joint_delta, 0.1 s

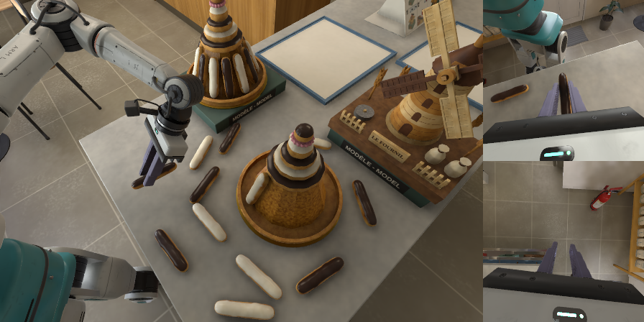R joints 140 43 -122 81 -72 101 88, 503 -364 315, 13 -22 -97, -87 -50 0, 32. L joints 107 73 -119 109 -57 96 -121, 265 311 68, -55 -27 -79, -44 90 0, 24. Torso joints 375. Base. Camera 514 -5 608, -1 54 -84, 100 -5 -5

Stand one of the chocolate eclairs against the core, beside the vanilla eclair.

R500501500502500499501500 L528451525512423491472496 B500500500
